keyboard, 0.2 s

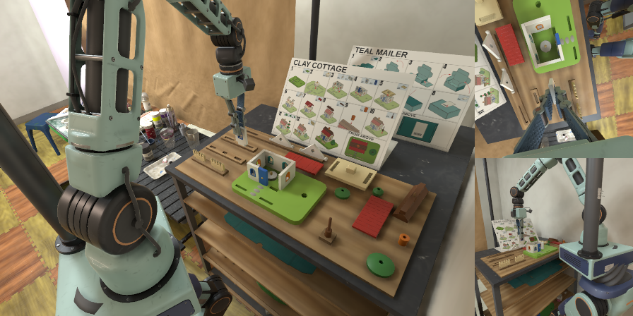R -43 429 715, 0 100 1, -66 1 -75, 8. Base. Camera 598, -7 61 79, 99 11 0

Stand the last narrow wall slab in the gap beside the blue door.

> d22 r14 s36 x8
